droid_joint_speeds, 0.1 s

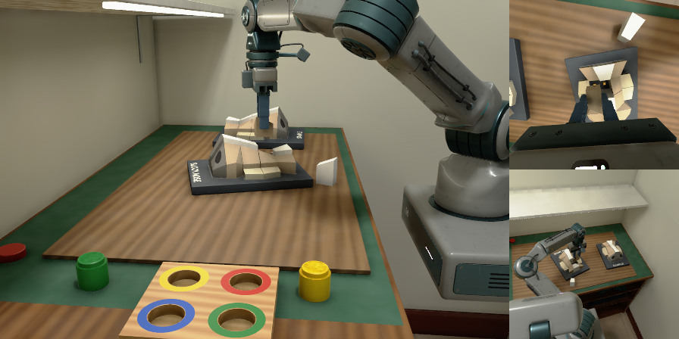R joints -47 59 -99 108 58 89 105, 494 -88 127, -1 0 -100, -21 98 0, 26. Torso joints 389. Base. Camera 409 924 334, 10 -95 -30, -99 -10 0

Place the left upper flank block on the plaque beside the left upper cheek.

[0.02, 0.09, 0.17, 0.15, 0.14, -0.18, -0.07, 0.99, -0.001, 0.000, 0.000, 0.00]
